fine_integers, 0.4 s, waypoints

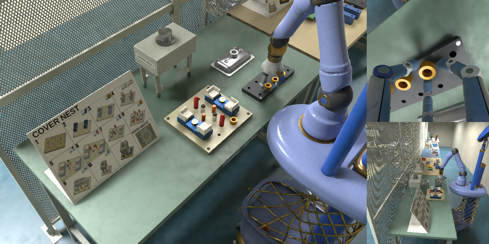R 364 -112 39, 0 1 -100, 87 49 0, 39, tips 0 -28 147, 24 14 147, -24 14 146. Base. Camera -167 977 1146, 45 -47 -76, -72 -70 0
36430,-11248,3911,-15830,-27053,-53,3938,0,-2752,14651,2388,1378,14663,-2429,1389,14629,0,0,0

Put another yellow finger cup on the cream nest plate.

36412,-11242,3934,-15843,-27084,-45,3151,0,-2252,14651,1988,1078,14663,-2029,1189,14629,7,0,0
